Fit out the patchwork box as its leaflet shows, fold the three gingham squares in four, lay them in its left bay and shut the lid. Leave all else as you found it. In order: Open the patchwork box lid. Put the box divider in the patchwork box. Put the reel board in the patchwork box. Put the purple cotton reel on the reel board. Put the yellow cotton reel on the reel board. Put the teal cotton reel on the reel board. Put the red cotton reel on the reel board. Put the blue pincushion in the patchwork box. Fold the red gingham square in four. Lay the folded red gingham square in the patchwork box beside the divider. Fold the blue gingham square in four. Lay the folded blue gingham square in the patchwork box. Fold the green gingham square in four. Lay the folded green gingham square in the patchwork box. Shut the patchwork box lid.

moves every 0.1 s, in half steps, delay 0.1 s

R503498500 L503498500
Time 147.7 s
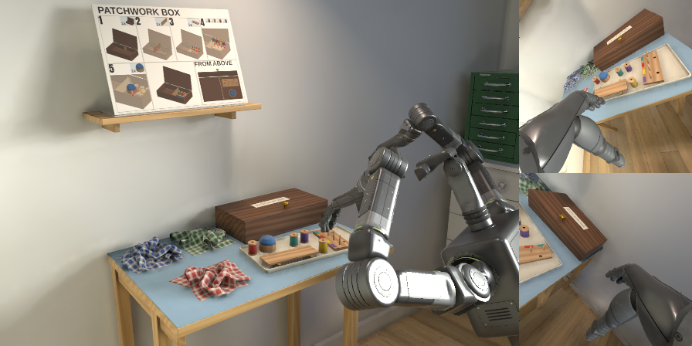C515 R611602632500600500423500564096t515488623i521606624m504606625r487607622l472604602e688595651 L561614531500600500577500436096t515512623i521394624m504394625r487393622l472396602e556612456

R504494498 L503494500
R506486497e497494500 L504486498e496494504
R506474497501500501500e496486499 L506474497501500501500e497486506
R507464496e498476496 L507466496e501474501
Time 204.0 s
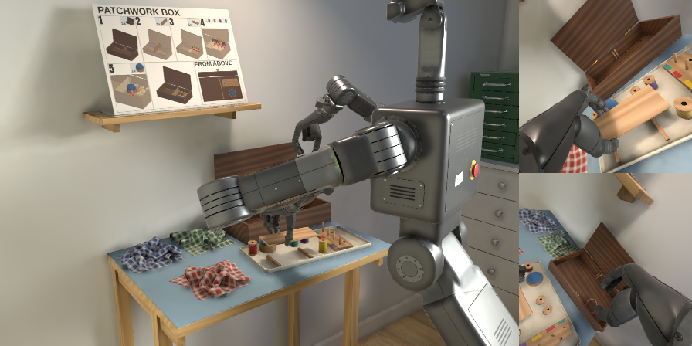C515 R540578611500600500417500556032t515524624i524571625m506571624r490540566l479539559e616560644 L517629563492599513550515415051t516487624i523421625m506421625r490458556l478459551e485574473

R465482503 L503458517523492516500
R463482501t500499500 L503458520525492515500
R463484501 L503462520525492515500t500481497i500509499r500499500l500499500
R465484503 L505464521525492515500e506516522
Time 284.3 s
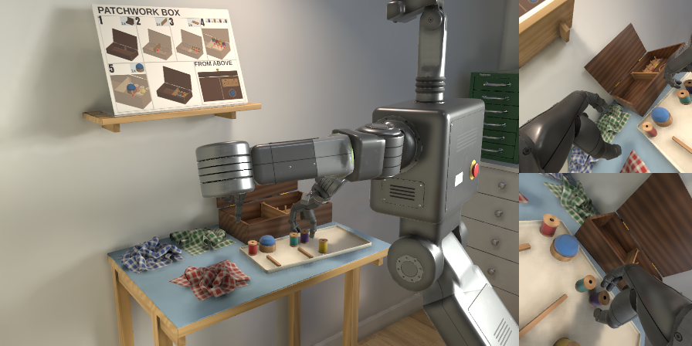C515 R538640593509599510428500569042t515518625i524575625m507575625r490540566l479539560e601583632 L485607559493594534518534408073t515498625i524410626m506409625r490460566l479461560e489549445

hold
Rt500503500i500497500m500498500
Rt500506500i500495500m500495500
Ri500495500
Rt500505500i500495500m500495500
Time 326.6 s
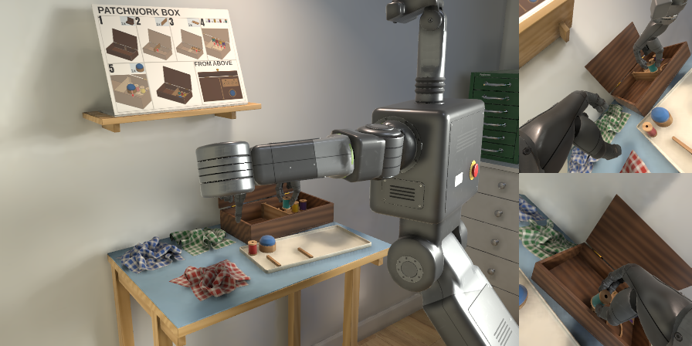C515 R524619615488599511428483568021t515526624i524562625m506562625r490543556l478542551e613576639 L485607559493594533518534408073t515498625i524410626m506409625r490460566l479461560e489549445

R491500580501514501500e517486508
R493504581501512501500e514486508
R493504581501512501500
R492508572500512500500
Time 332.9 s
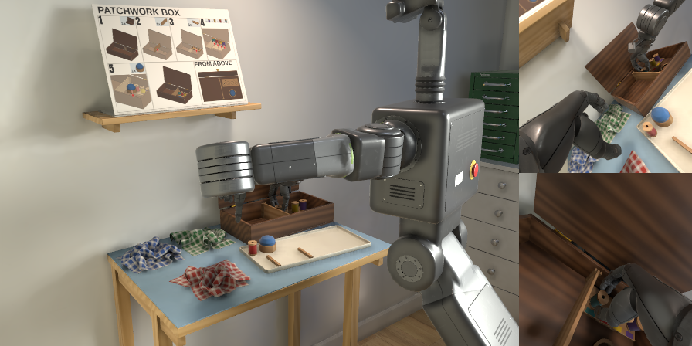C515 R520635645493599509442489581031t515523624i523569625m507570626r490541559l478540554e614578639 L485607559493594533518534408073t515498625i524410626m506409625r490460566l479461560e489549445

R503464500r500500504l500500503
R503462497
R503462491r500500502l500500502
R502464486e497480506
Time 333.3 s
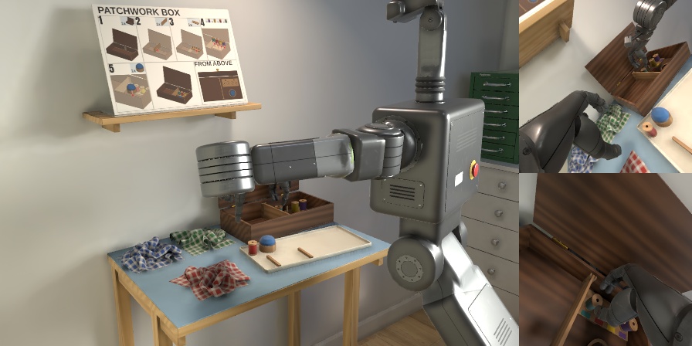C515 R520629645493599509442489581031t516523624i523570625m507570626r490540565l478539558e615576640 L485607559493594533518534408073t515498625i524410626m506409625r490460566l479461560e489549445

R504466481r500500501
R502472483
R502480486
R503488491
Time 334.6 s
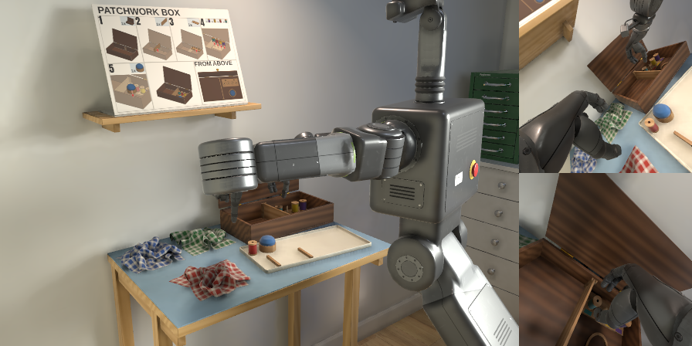C515 R519620638493599509441489580042t515519624i523575625m506575625r490540566l478539559e612573640 L482605555494594533517534408073t515498625i524410626m506409625r490460566l479461560e490547442

R483492454501494501500 L472486466
R480492448500494500500 L473484467e516502471
R481492444500494500500 L473484467500502500500
R483492445501494501500e466498487 L476486467
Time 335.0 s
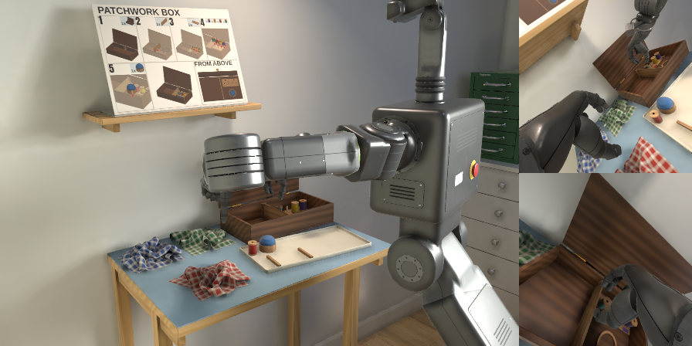C515 R516619630492599509439488578042t515518624i523575625m507575626r490540566l478539559e607574638 L476603549495594534516534407073t515498625i524410626m506409625r490460566l479461560e494545436

R483494445501494501500e464498486 L476484470500504500500
R483496445501494501500e464500483 L478486471
R483498445500494500500 L485488478
R484498447501494499500 L490492485
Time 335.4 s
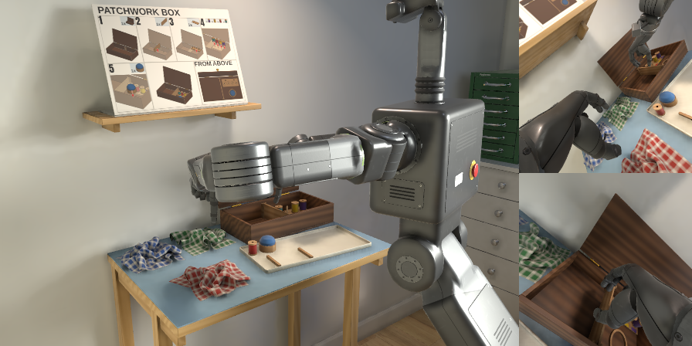C515 R511618616491599510435487575042t515518624i523575625m507575626r490540566l478539559e599574635 L470600542496594534514534407073t515498625i524410626m506409625r490460566l479461560e497547431

R486498448500494500500 L497496494499502501500
R484498447501492501500
R484500444501494501500
R484502441500496500500
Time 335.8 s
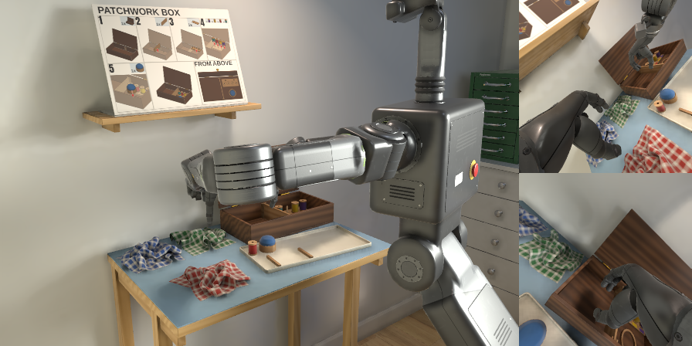C515 R507618605491599510431486571042t515518624i523575625m507575626r490540566l478539559e592575630 L468599540495594534513534407073t515498625i524410626m506409625r490460566l479461560e498547430

R482506437500496500500e461504469
R482508434500494500500e461504466
R482512434500494500500e461510463
R484518435499494501500e463516460
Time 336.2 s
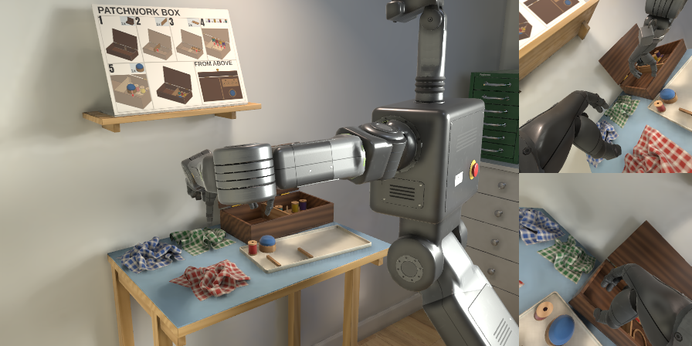C515 R502619591490599510429486569042t515518624i523575625m507575626r490540566l478539559e584577623 L468599540495594534513534407073t515498625i524410626m506409625r490460566l479461560e498547430

R485522437e468516459
R485524442500496500500
R488528451500494500500
R492530462500494500500 L503498500
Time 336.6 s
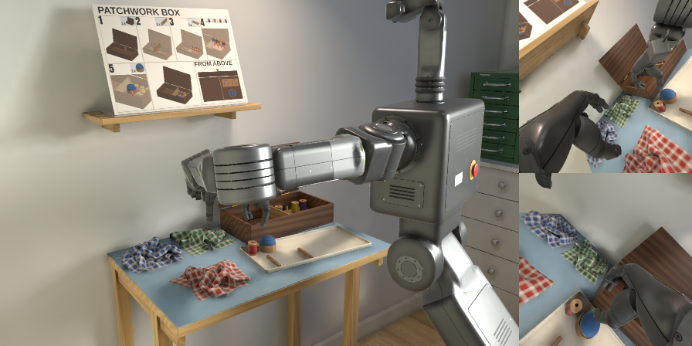C515 R499624578490599509427486567042t515518624i523575625m507575626r490540566l478539559e577580614 L468599540495594534513534407073t515498625i524410626m506409625r490460566l479461560e498547430

R496532475500496503500
R500534486500496503500
R501538496
R503542500
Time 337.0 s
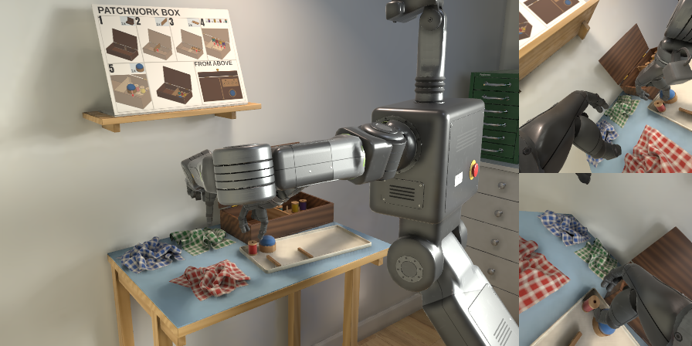C515 R497631572489599509424486564042t515518624i523575625m507575626r490540566l478539559e576584610 L468599539495594534513534407073t515498625i524410626m506409625r490460566l479461560e498547430

R503534500e501510493
R503528500
R501516501
R503510503
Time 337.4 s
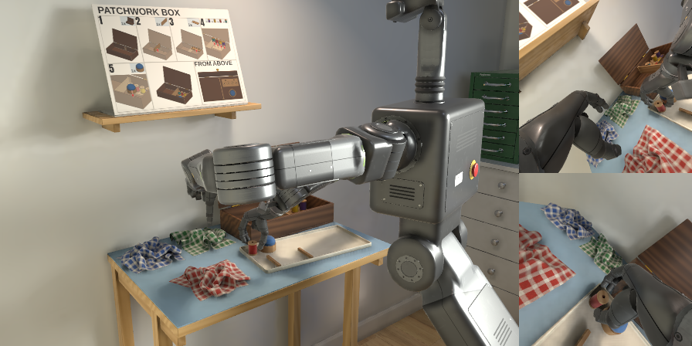C515 R497639572489599509424486564042t515518624i523575625m507575626r490540566l478539559e577587609 L468599539495594534513534407073t515498625i524410626m506409625r490460566l479461560e498547430

R501502501
hold
hold
Rt500504500i500497500m500497500
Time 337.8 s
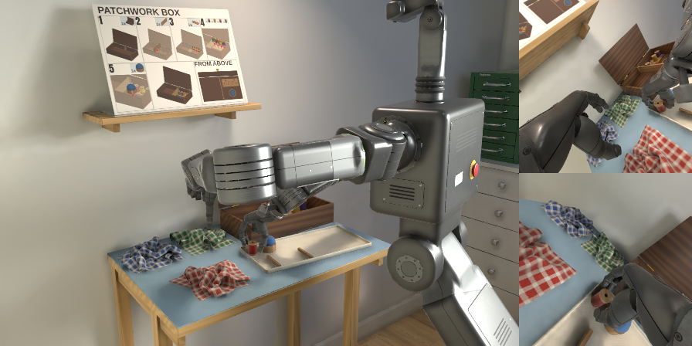C515 R497641572489599509424486564042t515518624i523575625m507575626r490540566l478539559e577587608 L468599539495594534513534407073t515498625i524410626m506409625r490460566l479461560e498547430

Rt500506500i500495500m500494500
hold
Rt500505500i500495500m500494500
Rt500504500i500495500m500494500
Rt500504500i500495500m500494500
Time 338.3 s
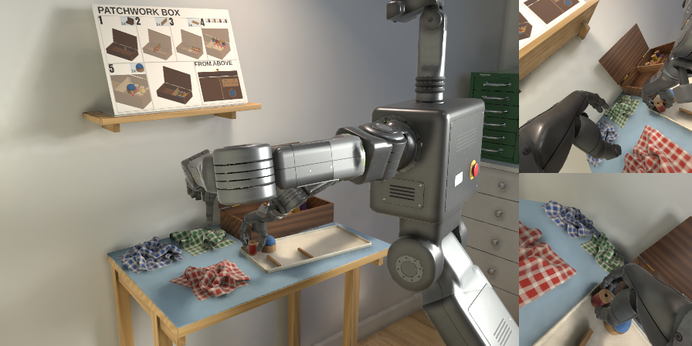C515 R497641572489599509424486564032t515524624i523571625m507570626r490540566l478539559e577587608 L468599539495594534513534407073t515498625i524410626m506409625r490460566l479461560e498547430

Rt500504500i500495500m500494500
Rt500505500i500495500m500494500
Rt500500499i500497500m500499499
Rt500505498i500499499m500498498
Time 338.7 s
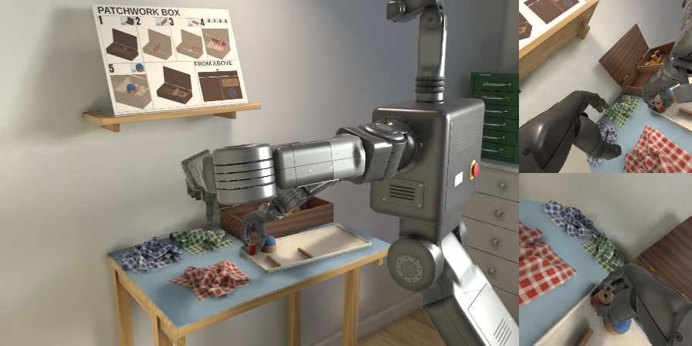C515 R497641572489599509424486564022t515527625i524565626m507563626r490540566l478539559e577587608 L468599539495594534513534407073t515498625i524410626m506409625r490460566l479461560e498547430

Rt501510498i499497499m499496498r500500497l501500498
Rt501512497
Ri499496499m500495499r500500497l501500497
Ri500494499m500494498r500500497
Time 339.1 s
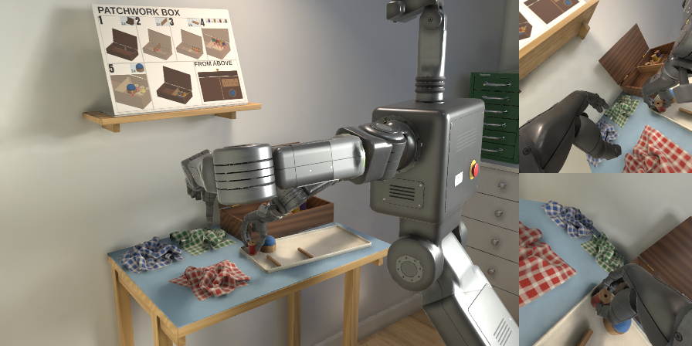C515 R497641572489599509424486564020t515529624i523565626m506563625r490540564l479539558e577587608 L468599539495594534513534407073t515498625i524410626m506409625r490460566l479461560e498547430

Rt500509498i500493498r500500497l501500498
Rr500500497l500500498
hold
Rt501511498i499496499r500500497l500500498
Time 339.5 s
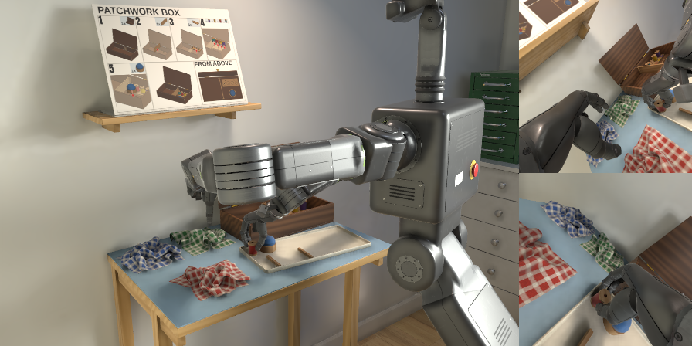C515 R497641572489599509424486564020t515528624i524564625m506562625r490540561l479540555e577587608 L468599539495594534513534407073t515498625i524410626m506409625r490460566l479461560e498547430

hold
Rm500496498r500501498l500501498 L504498501
L504498504
hold
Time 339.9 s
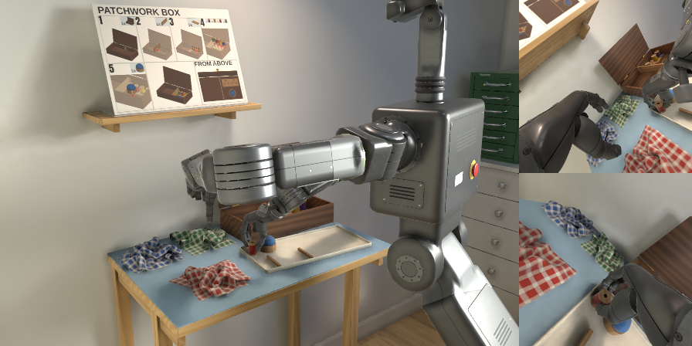C515 R497641572489599509424486564020t515528625i524564625m506562625r491540558l479540553e577587608 L468599539495594534513534407073t515498625i524410626m506409625r490460566l479461560e498547430

Ri499495498r499501499l500501499
hold
hold
R503494500i499495499r500501499l500501499
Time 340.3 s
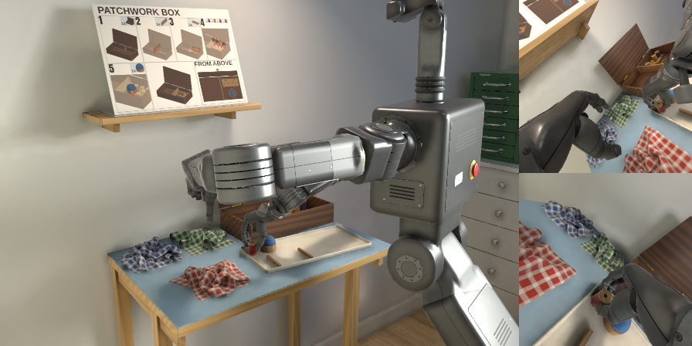C515 R497641572489599509424486564020t515529625i524564625m506562625r490541557l478541552e577587608 L468599540495594534513534407073t515498625i524410626m506409625r490460566l479461560e498547430

R503486500
R501474501
R502464504
R502452504
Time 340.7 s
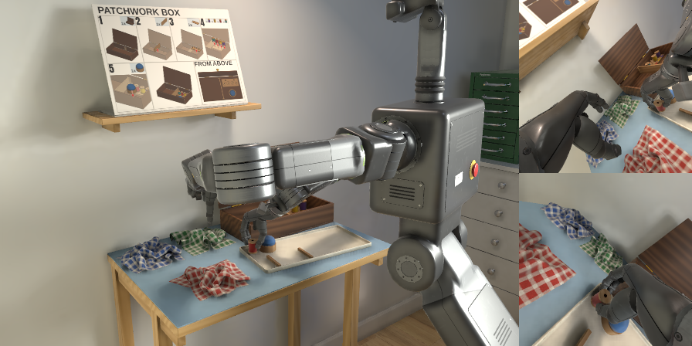C515 R497638572489599509424486564020t515529625i524565625m506562625r490542556l478542551e577587609 L468599540495594534513534407073t515498625i524410626m506409625r490460566l479461560e498547430

R500444503
R497444506e488470507
R497450509
R502464516500502500500
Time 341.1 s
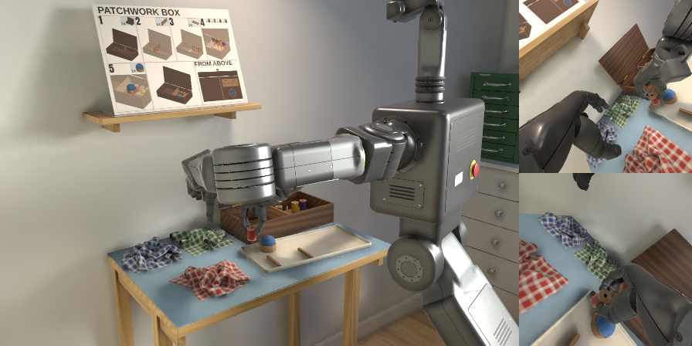C515 R496628573489599509424486564020t515529625i524564625m506562625r490542556l478542551e575582611 L468599540495594534513534407073t515498625i524410626m506409625r490460566l479461560e498547430

R505474524500506500500 L504496501
R513482536500508500500
R520486552500508500500
R529488563500506500500
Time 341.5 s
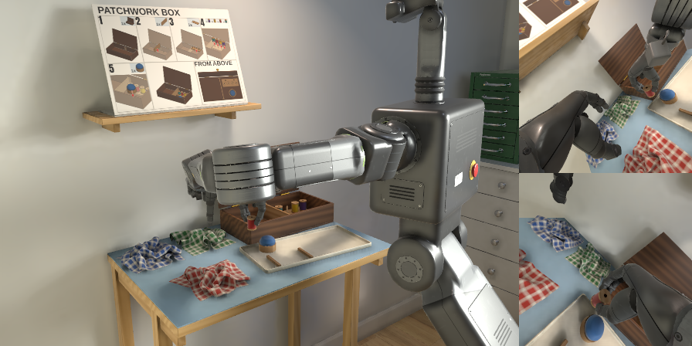C515 R497622578489599510426486566020t515529625i524564625m506562625r490542556l478542551e576579614 L469599540495594534513534407073t515498625i524410626m506409625r490460566l479461560e498547430

R535488571500506500500e541488547
R539490578500508500500e547486549
R539492581500508500500e551488548 L503498500
R539492581500508500500e554490545
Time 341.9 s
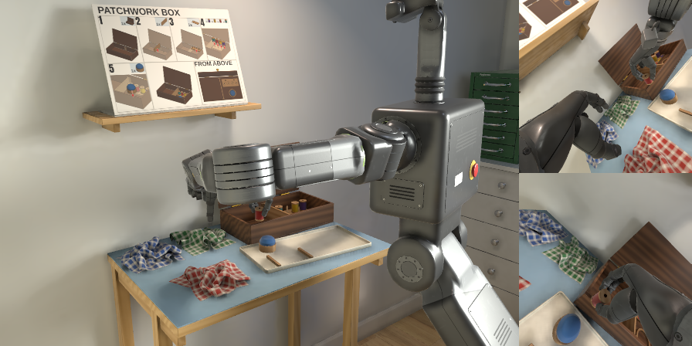C515 R503620592490599510430486570020t515529625i524564625m506562625r490542556l478542551e585577624 L469599540495594534513534407073t515498625i524410626m506409625r490460566l479461560e498547430

R538492579500506500500
R535494574500506500500
R533498572501506499500
R535500571500506500500
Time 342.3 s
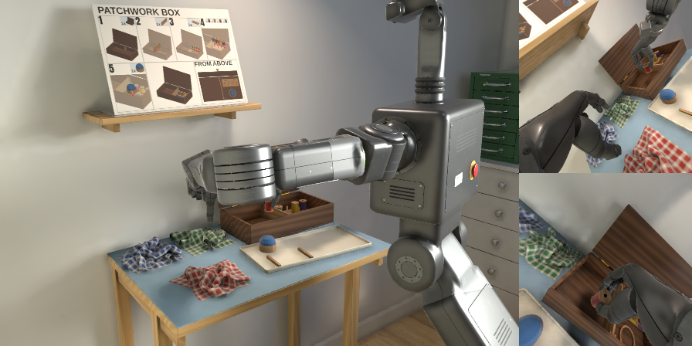C515 R511619609490599510433486573020t515529625i524564625m506562625r490542556l478542551e597576633 L469599540495594534513534407073t515498625i524410626m506409625r490460566l479461560e498547430

R536500575500506500500e556488528
R539500578500506500500e559484528
R541500582500504500500e562484525
R541502579500504500500e560490521
